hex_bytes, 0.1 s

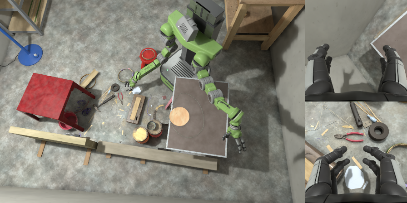R -418 2118 888, -58 78 -23, -35 1 94, 39, tips 18 -29 147, 18 25 147, -18 25 147, -18 -25 147. L 460 1443 172, 10 78 -61, -49 58 65, 126, tips 18 74 147, 18 -74 147, -18 -74 147, -18 74 147. Camera 2246, -6 95 32, 100 6 0

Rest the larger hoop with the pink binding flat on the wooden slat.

7D99158457B180785BE688008B77C08007247A780072C7A68008DC7A7800800800800800800000800800800800800800800800800800800800
